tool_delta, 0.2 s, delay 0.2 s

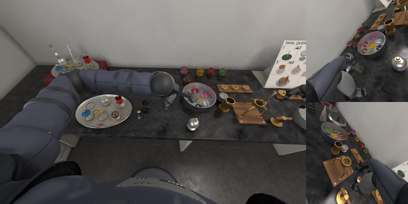R 651 428 305, 0 100 0, -46 0 89, 26, tips 15 26 125, 24 68 125, 6 67 126, -10 40 66, -21 39 59. L 86 447 331, -1 100 -1, -46 -1 -89, 73, tips 15 -3 124, 24 -91 126, 6 -91 125, -10 -40 66, -22 -39 60. Base. Head 8 54. Camera 602, 0 81 59, 100 0 0

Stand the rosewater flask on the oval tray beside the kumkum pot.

R500500500t500499500r500500500l500500500 L597497505501500531500t500501500i500500500m500500500r500500500l500500500 B500500500
